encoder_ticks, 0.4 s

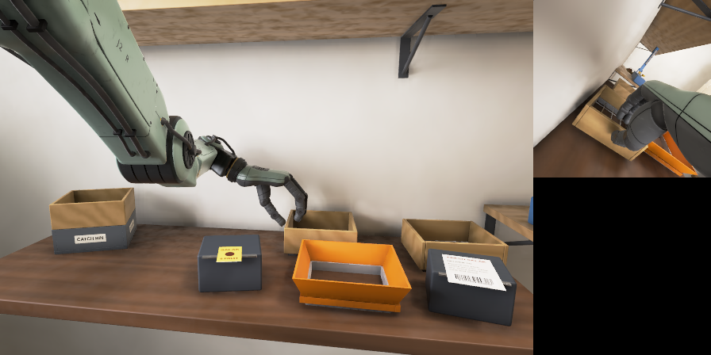R joints -58 47 42 -61 -95 93, 607 454 77, 32 -25 -91, 73 -56 41, 27, tips 20 33 149, 27 78 150, 6 79 150, -16 80 146. Torso joints 611. Base. Camera 144 -263 332, 48 86 -18, 87 -48 0
1388,2587,2527,1357,971,3106,27,20,33,149,27,78,150,6,79,150,-16,80,146,611,0,0,2048

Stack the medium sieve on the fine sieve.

1388,2609,2418,1361,1016,3182,9,20,41,149,27,66,150,6,71,150,-16,71,146,611,0,0,2048
